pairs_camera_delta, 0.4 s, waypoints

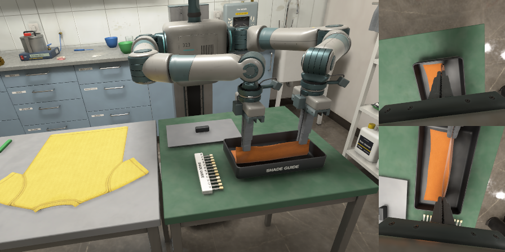R 182 65 796, 5 87 49, 13 48 -87, 2. L 371 45 815, 5 87 49, 14 48 -87, 2. Base. Camera 524, -5 -87 -48

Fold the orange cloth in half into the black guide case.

R: position x=+7 y=+51 z=-16 rotation rx=-0.4 ry=+0.0 rz=+0.0 grip=+2 | L: position x=+7 y=+50 z=-15 rotation rx=-0.4 ry=+0.1 rz=-0.1 grip=+2 | base forward=+0 left=+0 turn_left=+0.0
